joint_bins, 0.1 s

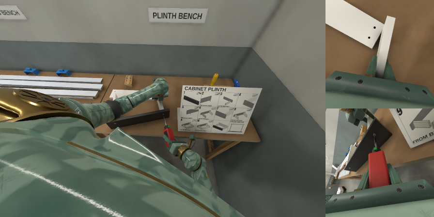R joints -1 2 -45 86 -141 34 -21, 306 144 54, 32 84 -43, 57 -54 -62, 42. L joints 30 28 -31 75 44 -96 -84, 518 357 58, 25 29 -92, 73 -69 -1, 18. Torso joints 462. Base. Head 33 54. Camera 91 40 670, 49 32 -81, 55 -83 0

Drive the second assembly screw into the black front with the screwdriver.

129 128 128 127 129 128 128 73 128 128 128 128 128 128 128 0 128 128 128 128 128 128
